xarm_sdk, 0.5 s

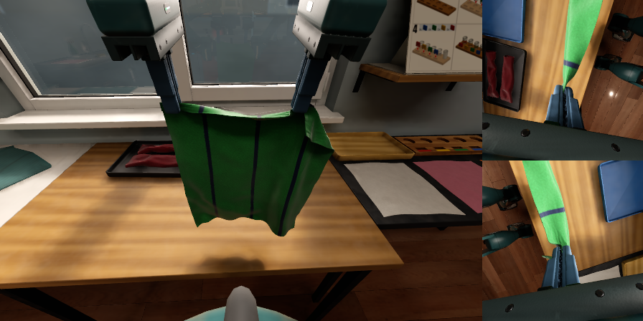R 381 -88 362, 15 7 -99, 99 0 15, 2. L 377 101 362, 16 0 -99, -99 -1 -16, 2. Base. Head 0 37. Camera 117 0 453, 80 0 -60, 0 -100 0
right.set_servo_cartesian([380.7, -87.9, 362.1, 171.2, -4.3, 90.5])
right.set_gripper_position(15)
left.set_servo_cartesian([377.4, 101.5, 362.1, -170.9, 0.0, -89.4])
left.set_gripper_position(17)
base.move(0.0, 0.0, 0.0)
head.move(0.1, 37.1)

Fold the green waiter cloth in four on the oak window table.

right.set_servo_cartesian([310.9, -70.1, 352.6, 179.9, -4.3, 89.9])
right.set_gripper_position(0)
left.set_servo_cartesian([307.0, 123.4, 355.7, -180.0, 0.2, -89.4])
left.set_gripper_position(7)
